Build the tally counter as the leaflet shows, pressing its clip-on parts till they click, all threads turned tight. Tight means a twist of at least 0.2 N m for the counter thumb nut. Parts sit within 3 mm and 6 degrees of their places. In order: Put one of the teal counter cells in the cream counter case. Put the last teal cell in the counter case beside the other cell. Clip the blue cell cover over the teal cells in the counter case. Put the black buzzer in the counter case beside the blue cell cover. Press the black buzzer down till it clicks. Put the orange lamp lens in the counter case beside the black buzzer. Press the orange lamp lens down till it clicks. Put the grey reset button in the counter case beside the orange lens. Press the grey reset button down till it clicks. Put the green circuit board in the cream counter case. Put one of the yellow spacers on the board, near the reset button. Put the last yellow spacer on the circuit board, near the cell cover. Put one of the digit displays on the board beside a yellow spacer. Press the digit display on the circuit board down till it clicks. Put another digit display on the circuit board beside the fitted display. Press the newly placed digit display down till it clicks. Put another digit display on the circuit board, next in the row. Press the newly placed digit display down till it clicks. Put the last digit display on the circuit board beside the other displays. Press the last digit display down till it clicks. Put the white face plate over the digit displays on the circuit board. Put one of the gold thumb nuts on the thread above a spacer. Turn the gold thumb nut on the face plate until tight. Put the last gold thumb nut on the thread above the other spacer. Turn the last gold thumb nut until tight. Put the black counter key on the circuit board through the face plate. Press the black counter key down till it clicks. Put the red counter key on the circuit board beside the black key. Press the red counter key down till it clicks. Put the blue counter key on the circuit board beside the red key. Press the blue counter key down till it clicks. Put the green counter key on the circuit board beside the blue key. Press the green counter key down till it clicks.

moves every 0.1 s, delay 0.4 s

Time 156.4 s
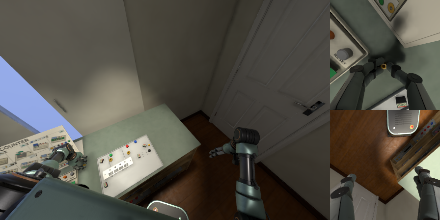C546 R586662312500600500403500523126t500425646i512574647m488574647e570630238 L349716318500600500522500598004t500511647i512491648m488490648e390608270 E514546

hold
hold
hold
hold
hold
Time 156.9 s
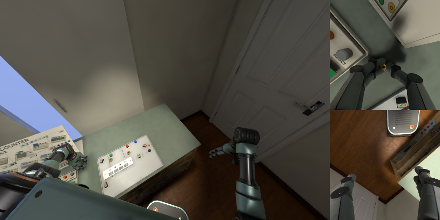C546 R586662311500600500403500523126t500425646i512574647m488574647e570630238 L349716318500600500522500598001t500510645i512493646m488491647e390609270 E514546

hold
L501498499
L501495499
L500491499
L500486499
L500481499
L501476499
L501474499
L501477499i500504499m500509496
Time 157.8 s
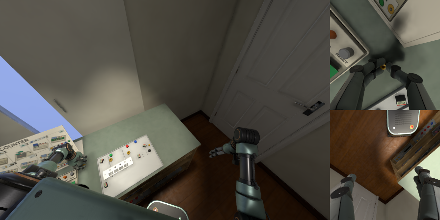C546 R586662311500600500403500523126t500425646i512574647m488574647e570630238 L350713318500600500522500598001t500509645i512493646m488490647e388607266 E514546

L501482499
L501488499
L501493499
hold
hold
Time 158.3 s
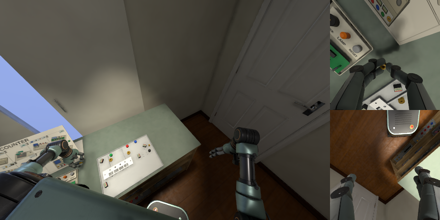C546 R586662312500600500403500523126t500425646i512574647m488574647e570630238 L350703318499600500522500598001t500509645i512493646m488490647e379600259 E514546

hold
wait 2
L501499490500504500500
L500499478500509500500
L499498461500516500500
L500498449499522500500
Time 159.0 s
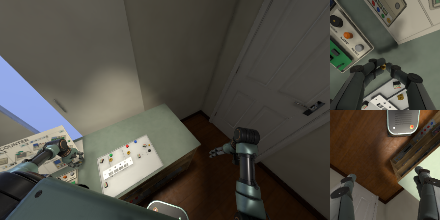C546 R586662312500600500403500523126t500425646i512574647m488574647e570630238 L350701318500600500522500598001t500509645i512493646m488491647e378599258 E514546

L501499446499525500500
L501499450499525500500
L500500458499522501500
L500502468499519501500
L501504480499513500500
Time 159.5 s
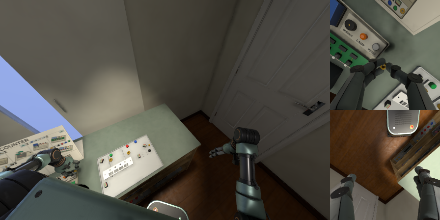C546 R586662312500600500403500523126t500425646i512574647m488574647e571630238 L350701299499600499550501587001t500509645i512493646m488491647e370586248 E514546

L501505490499508500500
hold
L501501498
hold
hold
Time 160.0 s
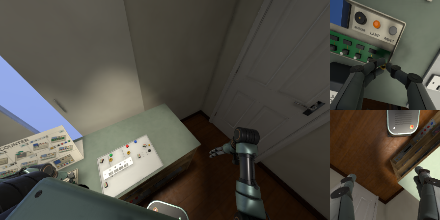C546 R586662312500600500403500523126t500425646i512574647m488574647e570630238 L350703285498600498573503569001t500509645i512493646m488491647e368579244 E514546

hold
L500499499
L499500499
L500501499
hold
L501500499
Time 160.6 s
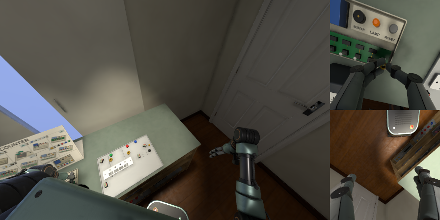C546 R586662312500600500403500523126t500425646i512574647m488574647e570630238 L350704285498600498573503568001t500509645i512493646m488491647e368580243 E514546

L500501499
L500502499
L501503499
hold
hold
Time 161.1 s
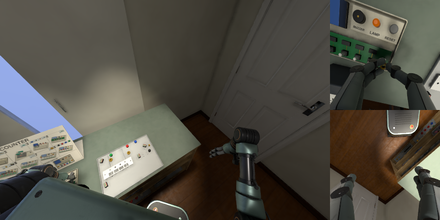C546 R586662312500600500403500523126t500425646i512574647m488574647e570630238 L349705285498600497573504568001t500509645i512493646m488491647e369582243 E514546

hold
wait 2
L500501499
L501503499501500500500
L501504499
L501503499
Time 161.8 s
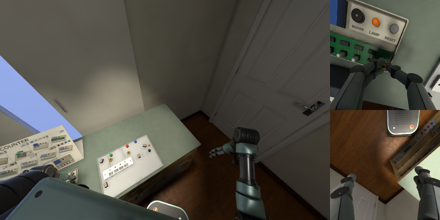C546 R586662312500600500403500523126t500425646i512574647m488574647e570630238 L349706285498600497573503568001t500509645i512493646m488491647e370584242 E514546

L501502499
L500502499
L500502499
L501502499
hold
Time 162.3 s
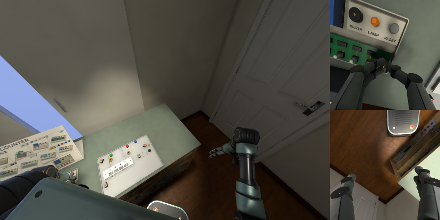C546 R586662312500600500403500523126t500425646i512574647m488574647e570630239 L349708285498600498573503568001t500509645i512493646m488491647e371587241 E514546

hold
hold
hold
hold
L500496499t500496498i500501499m500505498
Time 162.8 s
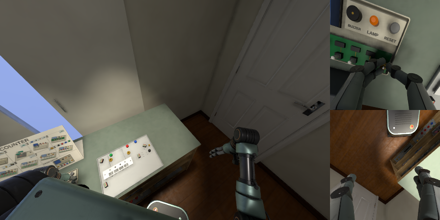C546 R586662312500600500403500523126t500425646i512574647m488574647e570630239 L349709285498600498573503568001t500509645i512493646m488491647e372588241 E514546

L500493499t500499500i500501500m500501500
L501491499t500502500i500499500m500499500
L501492499t500503500i500497500m500497500
Lt500504500i500496500m500496500
L501497499t500505500i500492500m500494500
Li500492500m500495499
Li500495500m500498499
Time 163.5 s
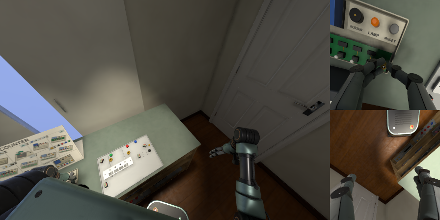C546 R586662312500600500403500523126t500425646i512574647m488574647e570630239 L349706285498600498573503568004t500512645i512492646m488489647e370585242 E514546

hold
hold
hold
L501498499500502500500t500501500
L504493501500509500500
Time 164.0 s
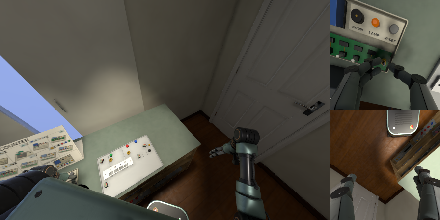C546 R586662312500600500403500523126t500425646i512574647m488574647e570630239 L349706285498600498573503568016t500517645i512484646m488484646e370584242 E514546

L510489504500519500500
L523490513500535500500
L536493520500549500500
L544496526500555500500
L547498527500556500500
L548499529500556499500
L547499528500556499500
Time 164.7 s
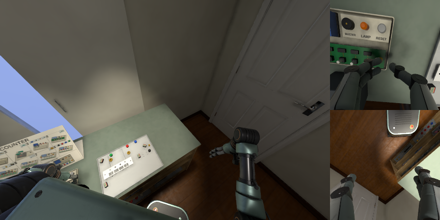C546 R586662312500600500403500523126t500425646i512574647m488574647e571630239 L354703288497600499589503545016t500518645i512484646m488484646e368580244 E514546

L547499527500556500500
L548499528500557500500
L547499528500556500500
L548499529500558500500
L547499528499557500500
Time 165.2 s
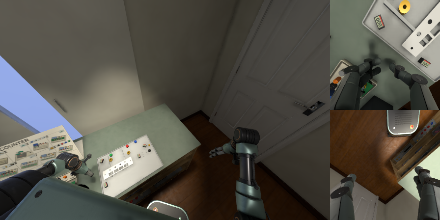C546 R586662312500600500403500523126t500425646i512574647m488574647e570630238 L379703304498600501581502442017t500518645i512484646m488484646e375594242 E514546

L546499527499556500500
L547499528500557500500
L547499528500557500500
L548499528500557500500
L548499528500558501500
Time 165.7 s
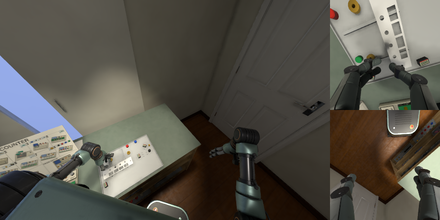C546 R586662312500600500403500523126t500425646i512574647m488574647e570630238 L403703319500600502495502400017t500518645i512484646m488484646e392615247 E514546

L547499528500557501500
L547499528500557501500
L546499528500557500500
L546499528500557500500
L546499528500556501500
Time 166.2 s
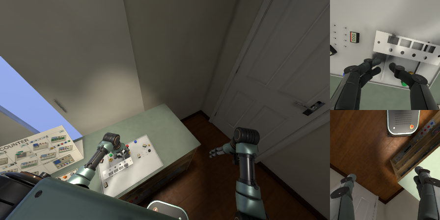C546 R586662311500600500403500523126t500425646i512574647m488574647e570630238 L427703334501600501413501451017t500518645i512484646m488484646e416627258 E514546

L546500527500556501500
L541502524501557500500
L536505521501557500500
L525509514500548500500
L518511510500540500500
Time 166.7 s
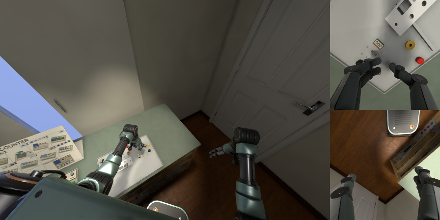C546 R586662311500600500403500523126t500425646i512574647m488574647e570630238 L451703349500600500412500547017t500518645i512484646m488484646e439628273 E514546

L508510504501527500500
L503507501501516500500
L499503499500507500500
hold
hold
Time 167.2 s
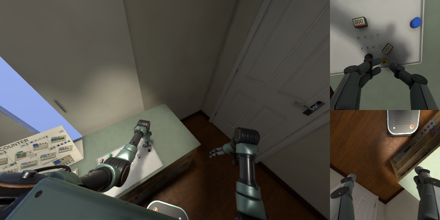C546 R586662311500600500403500523126t500425646i512574647m488574647e570630238 L465707357500600500478500598017t500518645i512484646m488484646e449624284 E514546

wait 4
L499500499
hold
hold
hold
L499502500501500500500
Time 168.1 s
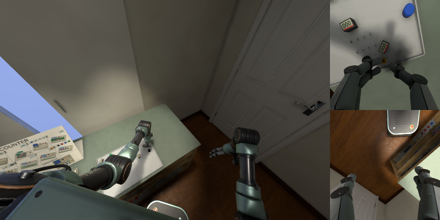C546 R586662311500600500403500523126t500425646i512574647m488574647e570630238 L466709358500600500487500599017t500518645i512484646m488484646e450623284 E514546

L498506500
L498510499
L499511499500500499500
L500510499
L500507499
hold
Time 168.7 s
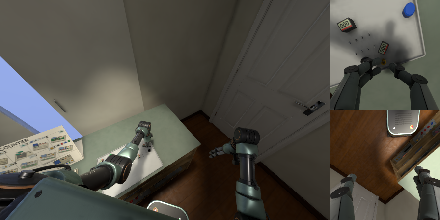C546 R586662311500600500403500523126t500425646i512574647m488574647e570630238 L465711358499600500487499599017t500518645i512484646m488484646e450623285 E514546

hold
hold
L500500498t500495500i500504500m500504500
hold
Lt500495500i500504500m500504500
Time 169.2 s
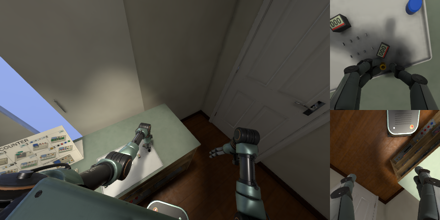C546 R586662311500600500403500523126t500425646i512574647m488574647e570630238 L465715358500600500487500599017t500518645i512484646m488484646e450622287 E514546

Lt500495500i500505500m500504500
Lt500495500m500504500
L499500499t500499500i500505500m500499500
Lt500501500i500505500m500499500
Li500505500
Lt500497499i500501499m500503499
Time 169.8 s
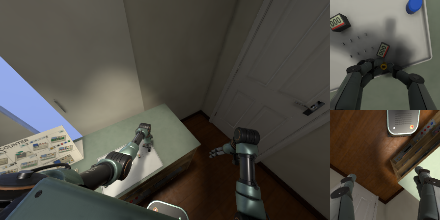C546 R586662311500600500403500523126t500425646i512574647m488574647e570630238 L465715358500600501487499599006t500512646i512489646m488488647e450622287 E514546

Lt500493497i500503498m500505498
Lt500490496i500504497m500507497
Li500505498m500507498
hold
Lt500495498i500502499
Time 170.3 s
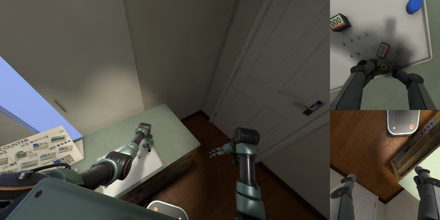C546 R586662311500600500403500523126t500425646i512574647m488574647e570630238 L465715358500600501487499599004t500511646i512493647m488487647e450622288 E514546

hold
hold
Lt500495498i500501500m500506498
Lt500494498i500502500
L500497499t500493497i500502499m500507497
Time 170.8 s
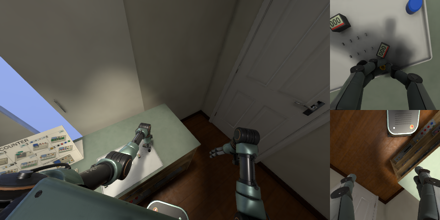C546 R586662311500600500403500523126t500425646i512574647m488574647e570630238 L465715358500600500487500599000t500509645i512494645m488488646e450622288 E514546

L500494499i500503499
L500487499t500494498i500502499
L500480499t500496498i500501500m500506498
L500476499
L500473499
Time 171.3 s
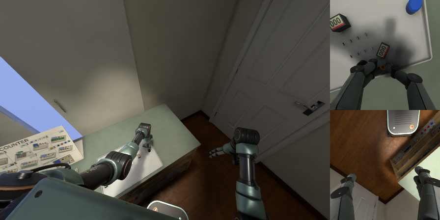C546 R586662311500600500403500523126t500425646i512574647m488574647e570630238 L465715358500600500487500599000t500509645i512494646m488488646e450622287 E514546

L500476499
L499483499
L499491499
hold
L500499499
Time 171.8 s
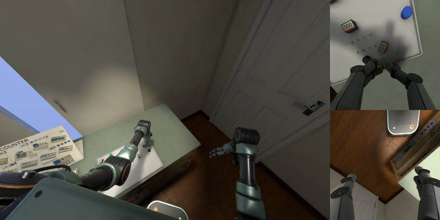C546 R586662311500600500403500523126t500425646i512574647m488574647e570630238 L465704358500600501487499599001t500509645i512494646m488488646e448625282 E514546

hold
hold
hold
B497503500
B491510500
B481520500
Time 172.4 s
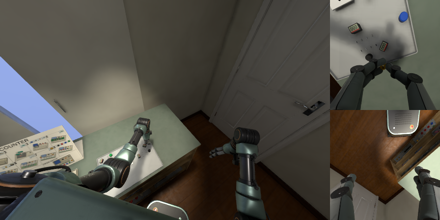C546 R586662311500600500403500523126t500425646i512574647m488574647e570630238 L465701358500600500487500599001t500509645i512494646m488488646e448625281 E514546

B471530500
B462538500
B457544500
B455546500
B457545500
B459542500
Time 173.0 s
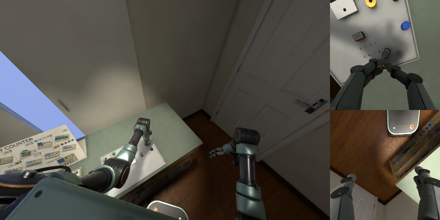C546 R584662310499600500403499523126t500425646i512574647m488574647e564630234 L464701357500600500487500599001t500509645i512494646m488488646e443625278 E514546

B464538500
B472529500
B481520500
B490510500
hold
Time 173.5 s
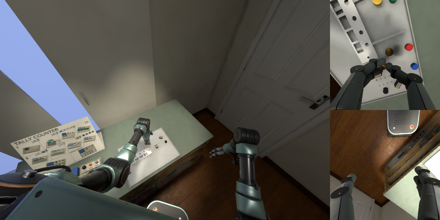C546 R586662312500600500403500523126t500425646i512574647m488574647e568630237 L465701358501600500487500599001t500509645i512494646m488488646e447625281 E514546

hold
hold
Li500500499m500507497
hold
hold
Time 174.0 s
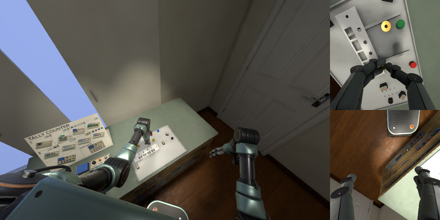C546 R587662312500600500403500523126t500425646i512574647m488574647e571630239 L466701359501600501487500599001t500509645i512494646m488488646e450625283 E514546

hold
hold
hold
hold
L492499494500495500500
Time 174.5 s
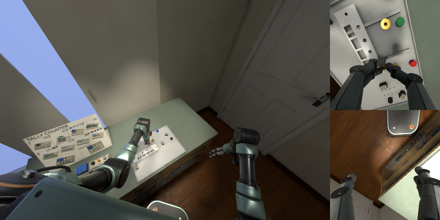C546 R586662311500600500403500523126t500425646i512574647m488574647e570630238 L465701358500600500487500599001t500509645i512494645m488488646e449625282 E514546

L481499487500488500500
L465499478500479500500
L453499471500471500500
L446499467499467500500
L444499466499467499500
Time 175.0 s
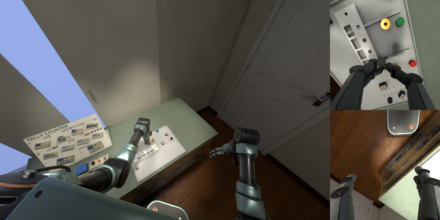C546 R586662311500600500403500523126t500425646i512574647m488574647e569630237 L463701356500600500483500598001t500509645i512494645m488488646e445626279 E514546

L443499465500467499500
L443500464500467500500
L443499464499467500500
L443499464499467499500
L443499465500466499500
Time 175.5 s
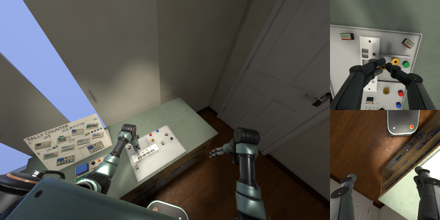C546 R586662311500600500403500523126t500425646i512574647m488574647e570630238 L438701342501600500435501576001t500509645i512494645m488488646e421629262 E514546

L442500464500466500500
L444499465500467499500
L444499464500467499500
L442499464500466499500
L443499464500466500500
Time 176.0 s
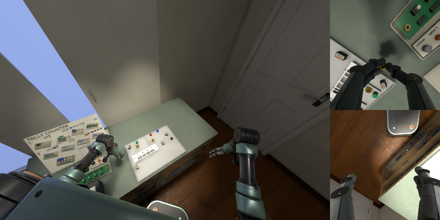C546 R586662311500600500403500523126t500425646i512574647m488574647e570630238 L412701325501600500405501532001t500509645i512494645m488488646e397618250 E514546

L443498464500466500500
L444499464500466500500
L449499467500466499500
L457499472500467499500
L465500477500471500500
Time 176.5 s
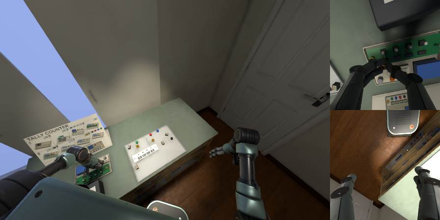C546 R586662312500600500403500523126t500425646i512574647m488574647e570630238 L380701306502600501405502468001t500509645i512494645m488488646e372589244 E514546

L474502483500477500500
L485504489500484500500
L494505494500491500500
L499503498500496500500
hold
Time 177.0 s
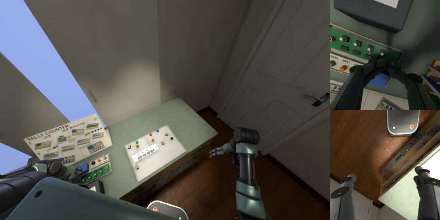C546 R586662312500600500403500523126t500425646i512574647m488574647e571630238 L357702291502600502436503423001t500509645i512494645m488488646e367578245 E514546

L501499499
hold
hold
hold
hold
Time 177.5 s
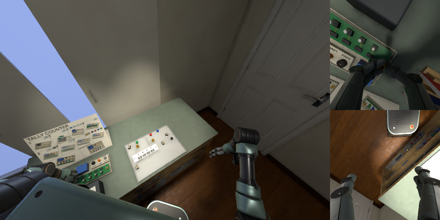C546 R586662312500600500403500523126t500425646i512574647m488574647e570630238 L354703290502600503447503416001t500509645i512493645m488489646e368581244 E514546

hold
hold
L502498499
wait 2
L501499498
hold
L501500498
L502500498501500501500
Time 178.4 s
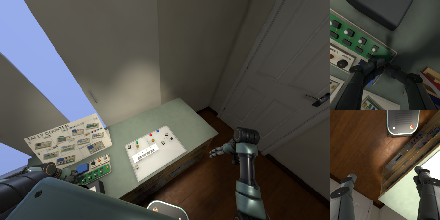C546 R586662312500600500403500523126t500425646i512574647m488574647e570630239 L354703290502600503446503416001t500509645i512493645m488489646e368580244 E514546

L502501498
hold
L500501499
L500501499
L501502499
L501502498
L501502498
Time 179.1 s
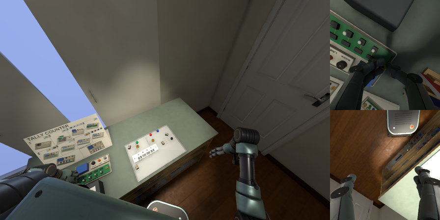C546 R586662312500600500403500523126t500425646i512574647m488574647e570630239 L355704289501600503446504416001t500509645i512493645m488489646e369581243 E514546

hold
hold
hold
hold
hold
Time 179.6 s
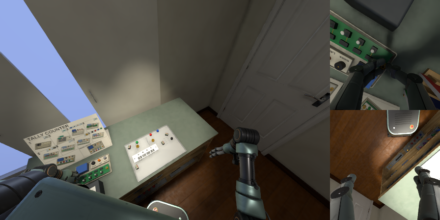C546 R586662312500600500403500523126t500425646i512574647m488574647e570630239 L354706289501600503446504416001t500509645i512493645m488490646e369583242 E514546

L501501499
L501503499
L500504499
L500503499
L501502499
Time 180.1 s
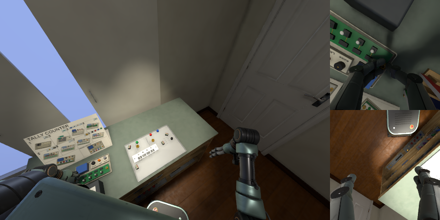C546 R586662312500600500403500523126t500425646i512574647m488574647e570630238 L354706289501600503446504416001t500509645i512493646m488490646e370584242 E514546

L501502499
L500502499
L501502499
L501501499
hold
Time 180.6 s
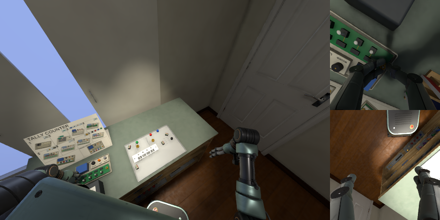C546 R586662312500600500403500523126t500425646i512574647m488574647e570630239 L354708289501600503446504416001t500509645i512493646m488490646e371587241 E514546

hold
hold
hold
L501501498
L501503498
